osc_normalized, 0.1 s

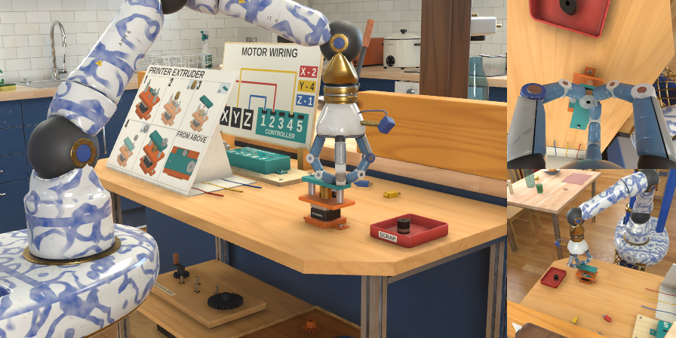R 445 -274 84, 0 0 -100, -90 43 0, 15, tips 0 -18 131, 11 4 130, -11 13 131. Base. Camera -508 -945 375, 72 66 -22, 67 -74 -3

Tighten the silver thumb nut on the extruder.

[0.003, 0.003, 0.004, 0.000, 0.000, 0.067, 0.96, 0.000, -0.029, 0.013, 0.029, 0.000, 0.013, -0.028, 0.044, 0.025, 0.000, 0.000, 0.000]
